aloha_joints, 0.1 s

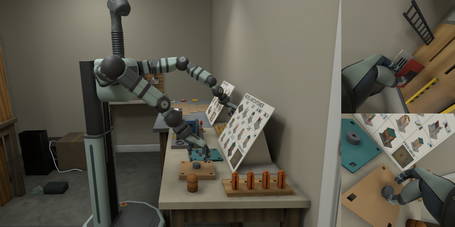R joints 115 61 27 97 14 8 -66, 522 -373 857, -1 1 -100, 99 14 0, 44, tips 13 11 105, 20 67 106, 5 67 105, -8 33 56. L joints 100 21 38 61 30 2 -28, 678 259 872, 0 0 -100, -98 -18 0, 8, tips 12 -25 105, 13 -54 106, 6 -37 62, -8 -34 55. Torso joints 764. Base. Camera 627 -1350 1267, -21 95 -22, 98 21 -4
[1.745, 0.371, 0.657, 1.071, 0.519, 0.044, -0.493, 0.09, 0.012, -0.025, 0.105, 0.013, -0.054, 0.106, 0.006, -0.037, 0.062, -0.008, -0.034, 0.055, 1.999, 1.065, 0.479, 1.695, 0.250, 0.139, -1.157, 0.54, 0.013, 0.011, 0.105, 0.020, 0.067, 0.106, 0.005, 0.067, 0.105, -0.008, 0.033, 0.056, 0.764, 0.000, 0.000, 0.000]

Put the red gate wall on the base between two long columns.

[1.742, 0.369, 0.657, 1.064, 0.517, 0.039, -0.494, 0.08, 0.012, -0.027, 0.105, 0.013, -0.052, 0.106, 0.006, -0.037, 0.062, -0.008, -0.034, 0.055, 1.999, 1.065, 0.479, 1.695, 0.250, 0.139, -1.157, 0.55, 0.013, 0.011, 0.105, 0.020, 0.067, 0.106, 0.005, 0.068, 0.105, -0.008, 0.033, 0.056, 0.764, 0.000, 0.000, 0.000]
